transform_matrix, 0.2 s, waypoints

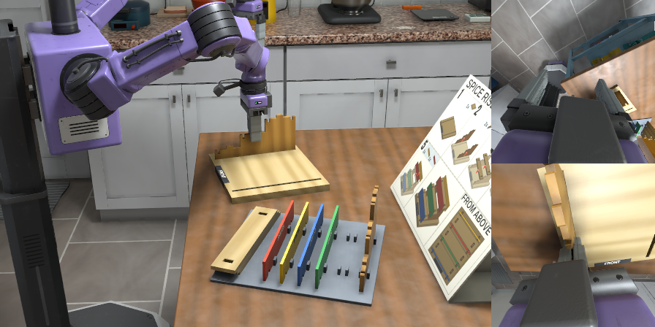R 479 -118 70, 1 0 -100, -12 -99 0, 8. L 582 193 243, 0 0 -100, 50 -87 0, 94. Base. Camera -86 -1545 689, 32 85 -41, 93 -36 -2
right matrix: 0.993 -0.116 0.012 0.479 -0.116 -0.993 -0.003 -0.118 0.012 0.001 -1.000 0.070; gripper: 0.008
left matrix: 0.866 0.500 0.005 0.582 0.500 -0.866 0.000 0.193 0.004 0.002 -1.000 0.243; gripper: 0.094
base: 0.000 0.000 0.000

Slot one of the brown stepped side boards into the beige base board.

right matrix: 0.993 -0.118 0.000 0.479 -0.118 -0.993 -0.003 -0.119 0.000 0.003 -1.000 0.073; gripper: 0.000
left matrix: 0.866 0.500 0.002 0.584 0.500 -0.866 0.000 0.193 0.002 0.001 -1.000 0.241
